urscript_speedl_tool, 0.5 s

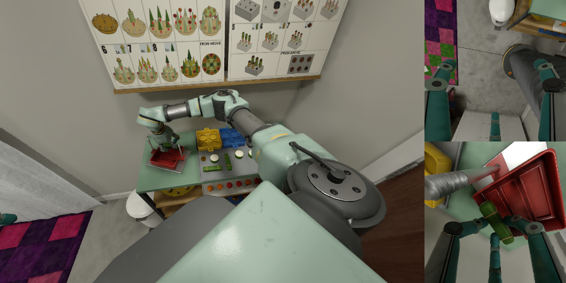R -219 553 481, 3 95 30, -96 11 -25, 29, tips 0 -22 146, 22 12 148, -18 10 146. L -439 297 5, 0 100 0, 64 0 77, 142, tips 0 82 147, 71 -41 147, -71 -41 147. Base. Head -39 48. Camera 633, 0 74 67, 100 0 0

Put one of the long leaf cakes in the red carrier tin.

speedl(in_tool([0.016, 0.004, 0.048, 0.00, 0.01, 0.00]), a=5) # right
rq_move(231) # right
set_thumb([0.000, 0.000, 0.000]) # right
set_index([0.000, 0.000, 0.000]) # right
set_middle([-0.002, -0.004, 0.000]) # right
speedl(in_tool([0.000, 0.000, 0.000, 0.00, 0.00, 0.00]), a=5) # left
rq_move(0) # left
set_thumb([0.000, 0.000, 0.000]) # left
set_index([0.000, 0.000, 0.000]) # left
set_middle([0.000, 0.000, 0.000]) # left
set_base([0.000, 0.000, 0.000])
set_head([0.00, 0.00])
